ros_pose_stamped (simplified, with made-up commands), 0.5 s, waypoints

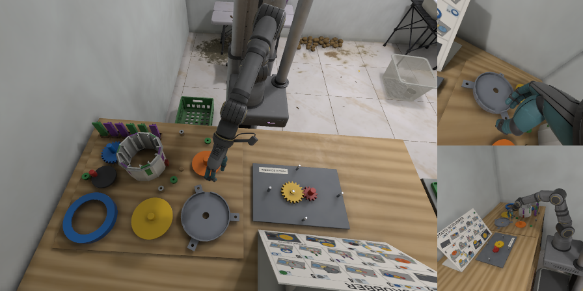R 533 -111 965, 7 8 -99, 83 -56 1, 32, tips 13 17 104, 18 61 105, 3 63 105. Base. Camera 830 -87 1621, -53 -4 -85, -8 100 0
pose: {position: {x: 0.5325, y: -0.1107, z: 0.9654}, orientation: {x: -0.882, y: -0.469, z: -0.047, w: 0.019}}
gripper: {position: 0.0321}
thumb: {thumb_x: 0.0132, thumb_y: 0.0175, thumb_z: 0.1042}
index: {index_x: 0.0178, index_y: 0.0613, index_z: 0.1049}
middle: {middle_x: 0.0035, middle_y: 0.0632, middle_z: 0.1050}
base: {forward: 0.0000, left: 0.0000, turn_left: 0.000}

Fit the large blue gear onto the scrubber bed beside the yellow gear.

pose: {position: {x: 0.5103, y: -0.2568, z: 0.9913}, orientation: {x: -0.928, y: -0.366, z: -0.071, w: 0.024}}
gripper: {position: 0.0403}
thumb: {thumb_x: 0.0131, thumb_y: 0.0125, thumb_z: 0.1046}
index: {index_x: 0.0173, index_y: 0.0654, index_z: 0.1050}
middle: {middle_x: 0.0035, middle_y: 0.0654, middle_z: 0.1053}
